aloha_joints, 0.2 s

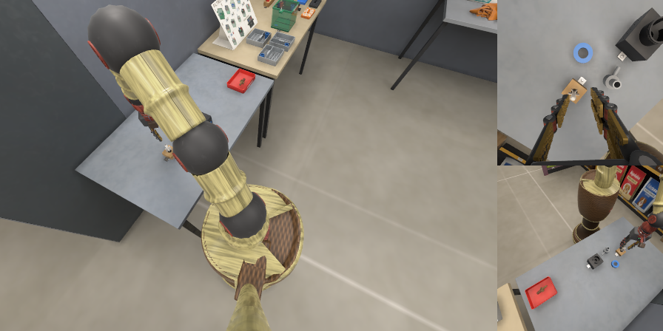R joints 35 34 7 102 -2 35 -151, 516 -344 134, 0 -3 -100, -89 -46 1, 46. Torso joints 264. Camera -8 125 937, 10 -45 -89, -97 -23 0
[0.608, 0.601, 0.118, 1.783, -0.037, 0.617, -2.628, 0.35, 0.264]

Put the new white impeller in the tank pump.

[0.581, 0.609, 0.125, 1.780, 0.004, 0.618, -2.644, 0.35, 0.264]
